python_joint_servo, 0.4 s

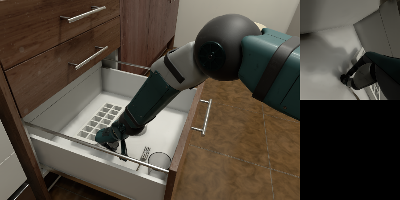R joints 13 77 73 -8 -35, 707 -161 16, 3 -36 -93, 97 24 -6, 0, tips 15 38 124, 17 52 126, 6 44 64. Torso joints 164. Camera 337 252 625, 39 -72 -58, -86 -51 6
arm.servo_j([0.234, 1.336, 1.277, -0.142, -0.610])
arm.gripper.move(0.000)
arm.move_thumb(0.015, 0.038, 0.124)
arm.move_index(0.017, 0.052, 0.126)
arm.move_middle(0.006, 0.044, 0.064)
torso.move(0.164)

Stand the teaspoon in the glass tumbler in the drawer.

arm.servo_j([0.234, 1.309, 1.301, -0.139, -0.610])
arm.move_thumb(0.017, 0.049, 0.121)
arm.move_index(0.018, 0.041, 0.122)
arm.move_middle(0.006, 0.045, 0.063)
